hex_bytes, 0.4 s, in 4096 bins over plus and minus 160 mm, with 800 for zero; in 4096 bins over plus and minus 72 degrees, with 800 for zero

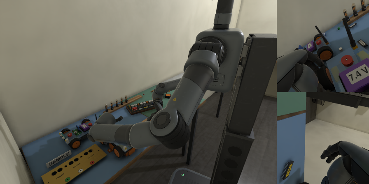R 71 557 730, -64 43 -64, 71 2 -70, 74, tips 17 1 124, 28 92 125, 6 92 124, -13 40 67. L -226 588 651, 1 100 9, 77 5 -64, 47, tips 17 -14 123, 27 -84 125, 6 -71 123, -14 -43 56. Base. Camera 632, -1 42 91, 100 4 0

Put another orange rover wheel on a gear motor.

8008008008008008003898008008008008008008008008008008008008517EE82386980D844AA87FD81B803800800800800800800800800800800800800
